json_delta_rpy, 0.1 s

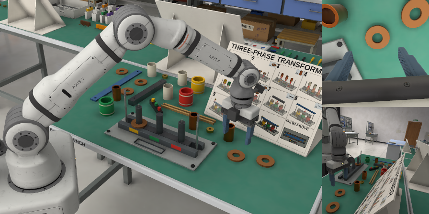R 694 2 891, -1 0 -100, 51 -86 -1, 77. Base. Camera 211 -916 1620, 20 83 -52, 97 -24 0

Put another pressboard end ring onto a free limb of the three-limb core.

{"arm": {"position": {"x": 0.8, "y": -0.2, "z": -10.5}}}
